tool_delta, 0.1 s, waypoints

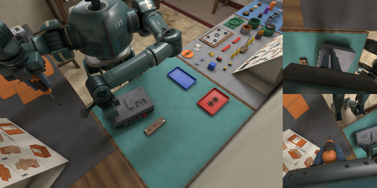R -381 426 342, -2 100 3, 94 1 35, 31. L -153 598 301, 3 100 2, -46 0 89, 8. Base. Camera 676, -4 83 56, 100 5 0

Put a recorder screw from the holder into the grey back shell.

R499500500500500500469 L500500499500495500492 B500500500
